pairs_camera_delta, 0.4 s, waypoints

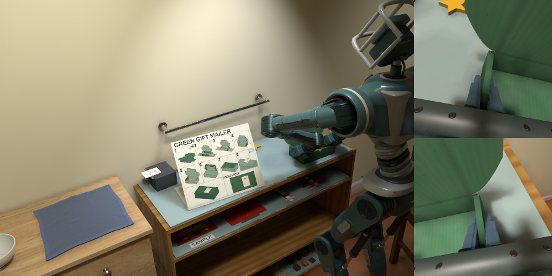R 630 27 1962, -27 34 90, 89 -27 36, 10. L 454 86 1888, -27 35 90, 89 -26 37, 9. Base. Camera 1765, -7 -89 -46

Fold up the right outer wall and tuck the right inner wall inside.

R: position x=+1 y=+17 z=+10 rotation rx=+5.1 ry=+2.1 rz=-5.2 grip=-2 | L: position x=+2 y=+5 z=+4 rotation rx=+0.9 ry=+0.1 rz=+0.6 grip=-9 | base forward=+0 left=+0 turn_left=+0.0
